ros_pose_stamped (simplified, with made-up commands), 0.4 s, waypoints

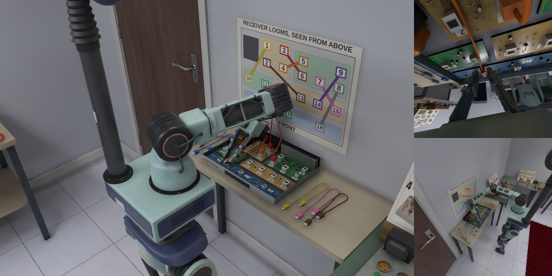R 434 193 46, -62 15 -77, -9 -99 -12, 25. Base. Camera -456 -770 991, 52 65 -55, 75 -66 -6
pose: {position: {x: 0.4335, y: 0.1933, z: 0.0464}, orientation: {x: -0.941, y: 0.021, z: 0.331, w: 0.071}}
gripper: {position: 0.0249}
base: {forward: 0.0000, left: 0.0000, turn_left: 0.000}

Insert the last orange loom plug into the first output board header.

pose: {position: {x: 0.4328, y: 0.1929, z: 0.0459}, orientation: {x: -0.941, y: 0.022, z: 0.331, w: 0.068}}
gripper: {position: 0.0000}
base: {forward: -0.0001, left: -0.0002, turn_left: 0.000}
